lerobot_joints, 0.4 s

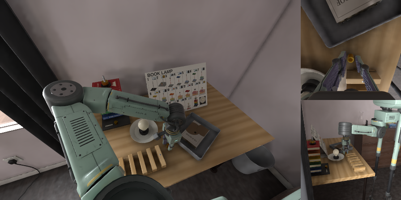R joints -26 102 100 139 -90 -74 -22, 462 -209 32, 0 0 -100, -100 0 0, 26. Torso joints 609. Base. Head -20 44. Camera 233 -27 622, 68 -24 -70, -33 -94 0
{"j1.pos": -26.3, "j2.pos": 101.9, "j3.pos": 100.3, "j4.pos": 139.3, "j5.pos": -90.1, "j6.pos": -74.4, "j7.pos": -21.7, "grip.pos": 22, "t1.pos": 608.7, "forward.pos": 0.0, "left.pos": 0.0, "turn_left.pos": 0.0, "pan.pos": -19.5, "tilt.pos": 44.1}

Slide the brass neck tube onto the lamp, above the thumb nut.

{"j1.pos": -26.0, "j2.pos": 101.2, "j3.pos": 101.6, "j4.pos": 139.2, "j5.pos": -88.5, "j6.pos": -74.1, "j7.pos": -22.1, "grip.pos": 22, "t1.pos": 608.7, "forward.pos": 0.1, "left.pos": 0.0, "turn_left.pos": 0.0, "pan.pos": -19.5, "tilt.pos": 44.0}
